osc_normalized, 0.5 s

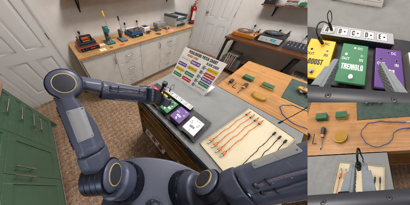R 447 -724 393, 50 -45 -74, -67 -74 0, 10. L 513 -28 169, 56 -44 -71, -62 -78 0, 75. Base. Camera 49 8 688, 64 8 -77, 12 -99 0

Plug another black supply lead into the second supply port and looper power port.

[-0.086, 0.522, 0.051, 0.150, 0.172, -0.002, 1.00, -0.364, -0.563, -0.023, 0.007, -0.005, -0.077, -0.36, 0.000, 0.000, 0.000]
